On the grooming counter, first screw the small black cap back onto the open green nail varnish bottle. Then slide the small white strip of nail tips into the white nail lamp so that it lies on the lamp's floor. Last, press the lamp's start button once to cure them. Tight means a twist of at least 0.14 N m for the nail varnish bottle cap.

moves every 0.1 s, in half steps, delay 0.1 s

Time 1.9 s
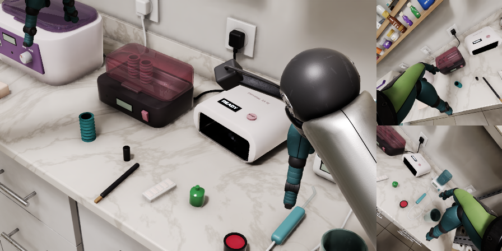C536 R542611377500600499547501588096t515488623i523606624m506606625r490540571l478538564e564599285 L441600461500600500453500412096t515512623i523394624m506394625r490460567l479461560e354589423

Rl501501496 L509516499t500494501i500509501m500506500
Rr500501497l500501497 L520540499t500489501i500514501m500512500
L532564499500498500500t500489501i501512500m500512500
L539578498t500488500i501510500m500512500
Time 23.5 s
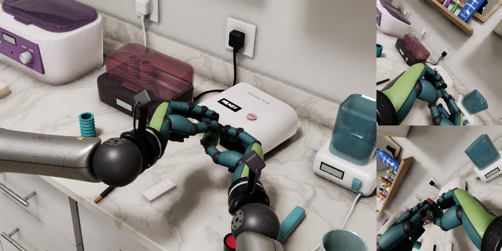C536 R515642434433507574574500567022t515527624i524565626m506564625r490543556l478542551e528642298 L514632434591526532534498406008t515467624i523443626m506443625r490460560l479460554e397630413

Lt502480493i498513495m499509496r500500499
Lt500495499i500503499m500502499r500500501l500500501
Lt500501500i500499500m500499500
Lt500501500i500498500m500499500
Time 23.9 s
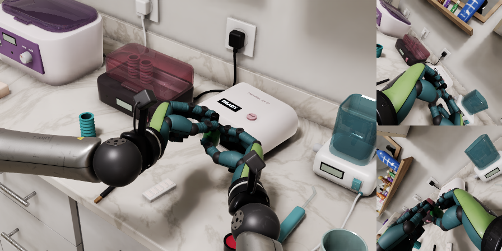C536 R515642434433507574574500567022t515527624i524565626m506564625r490543556l478542551e528642298 L514632434591526532534499406010t515468624i523443626m506443625r490460559l479460553e397630413

Lt500501500i499498500m500498500
Lt500502500i499498500m500498500
Lt500506499i500492499m500493499r500500502l501500501
Lt500506500i500490499m500490500l501501503
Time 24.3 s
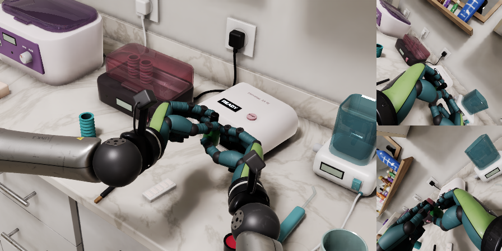C536 R515642434433507574574500567022t515527624i524565626m506564625r490543556l478542551e528642298 L514632434591526532534498406016t515470624i522439627m506439625r490460560l478460554e397630413

Lt500504500i501493499m500493500r500500502l501502503
Rt503526491m500491497 Lt500501500r500500502l500501503
Li501501500r500500502
Lm500501500r500500502l500500502
